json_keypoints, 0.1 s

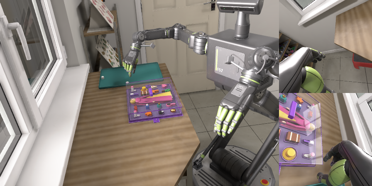R 330 -523 112, 10 -16 -98, 86 51 1, 18, tips 15 24 124, 16 70 126, 6 44 74, -10 40 66, -22 39 59. L 453 287 242, 0 0 -100, -100 0 0, 96, tips 15 12 123, 21 -106 124, 4 -106 125, -13 -107 122, -28 -104 102. Base. Camera 1033 702 762, -45 -75 -49, -82 56 -11
{"right": {"points": [318.0, -504.1, 229.5, 313.5, -532.5, 111.4, 346.4, -512.9, 111.6], "thumb": [15.1, 23.7, 124.5], "index": [15.6, 70.4, 125.8], "middle": [6.4, 43.6, 74.4], "ring": [-9.9, 39.9, 66.2], "little": [-21.7, 38.7, 59.1]}, "left": {"points": [453.1, 287.2, 361.9, 394.9, 287.4, 242.0, 510.9, 287.3, 241.8], "thumb": [15.1, 12.0, 123.1], "index": [21.1, -105.7, 124.2], "middle": [4.0, -106.2, 125.3], "ring": [-12.5, -106.9, 121.5], "little": [-28.1, -104.4, 102.2]}, "base": [0.0, 0.0, 0.000]}

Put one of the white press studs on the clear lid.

{"right": {"points": [321.8, -525.3, 229.2, 311.1, -554.2, 111.6, 347.9, -543.8, 111.9], "thumb": [15.3, 24.1, 124.4], "index": [15.5, 70.4, 125.8], "middle": [6.3, 43.7, 74.6], "ring": [-10.0, 40.1, 65.7], "little": [-21.3, 39.3, 58.4]}, "left": {"points": [453.3, 287.2, 362.0, 395.0, 287.4, 242.1, 511.0, 287.3, 241.9]}, "base": [-0.1, -0.1, 0.000]}
